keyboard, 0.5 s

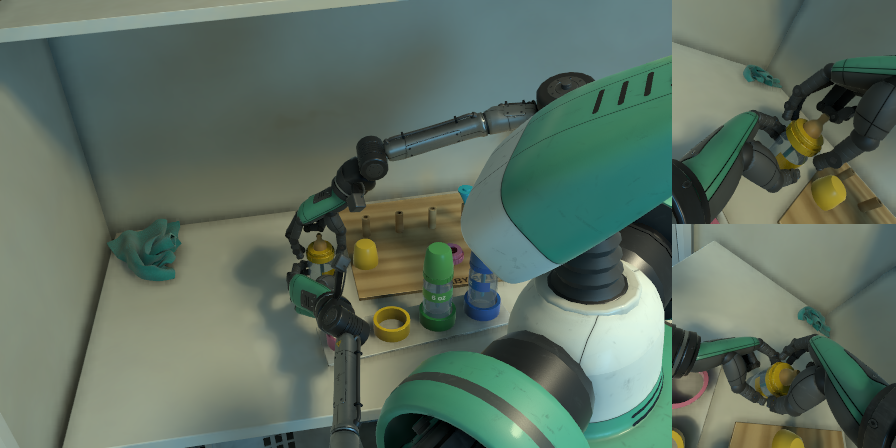R -79 760 997, 0 100 1, -99 0 12, 59, tips 15 10 125, 24 84 125, 7 84 126, -10 40 66, -21 39 60. L -81 814 1002, 26 33 91, 96 -1 -27, 44, tips 16 -15 124, 25 -73 125, 7 -75 125, -10 -43 56, -22 -42 51. Base. Camera 883, -4 57 82, 100 6 0

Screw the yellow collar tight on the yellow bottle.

R> d2 f1 s1 q30 x10 thumb 0 4 0 index 0 -7 0 middle 0 -7 0 L> x15
